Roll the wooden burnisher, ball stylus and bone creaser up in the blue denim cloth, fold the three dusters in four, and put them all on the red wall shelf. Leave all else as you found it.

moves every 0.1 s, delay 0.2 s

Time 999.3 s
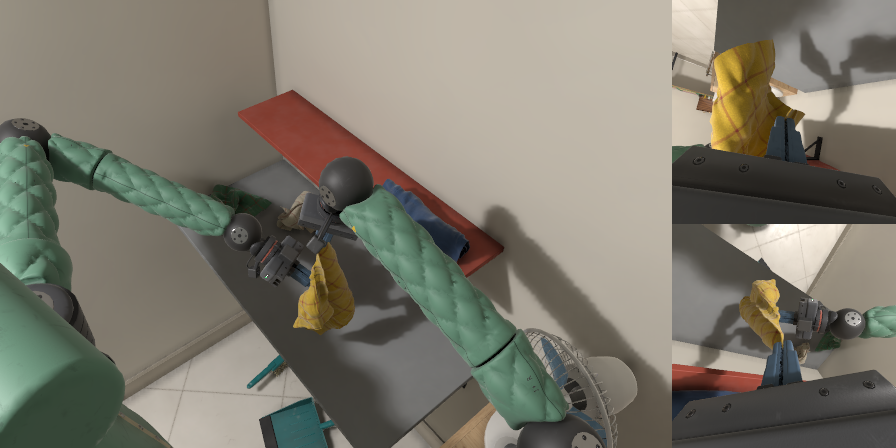C546 R489691423478594527404475512002e574684316 L487744434581548465539501592002e327671471

hold
hold
R500499498 L499497497501501501500
R500501497500499500500 L498496498502503502500
R500503495501497499500 L495495500503505504500
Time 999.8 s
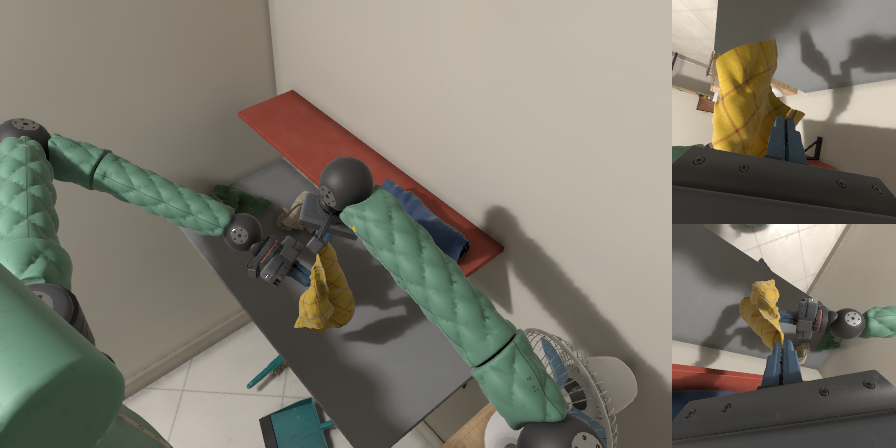C546 R489691423478594527404475512002e574684316 L487744434580548465539501592002e327671471

R500505494501496499500 L492494502504508506500
R501507493501496499500 L489492503505510507500
R501508492501495499500 L489491504505511508500
R500508492502495498500 L488492504506511508500
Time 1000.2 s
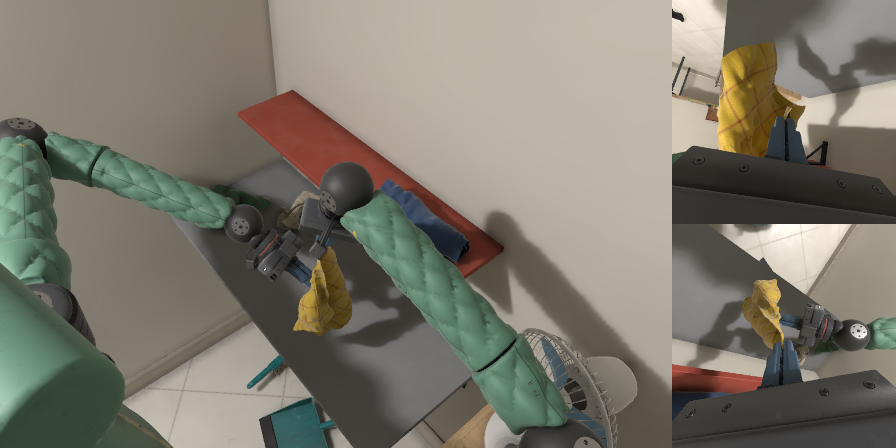C546 R489693421478594526403475508002e574685314 L484742435574555461547500588002e326670470

R500507492501495498500 L488492504506510509500
R500508491501496499500 L488491503507509509500
R500508491501497499500 L489491502508508509500
R500508491501497499500 L489491502510507510500
